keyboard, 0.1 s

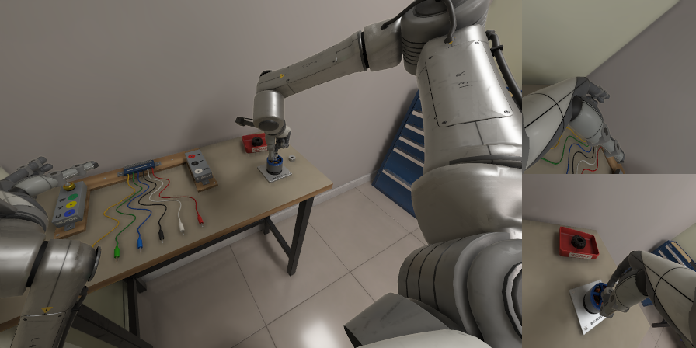R 49 432 592, 0 100 0, 41 0 91, 6, tips 17 35 122, 18 66 123, 7 48 70, -11 45 62. L -408 271 338, 15 9 98, 98 -15 -14, 104, tips 9 10 133, 25 -112 135, 7 -113 135, -11 -113 131. Base. Head -27 41. Camera 510, 0 66 75, 100 0 0

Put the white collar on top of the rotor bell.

R> f2 x6
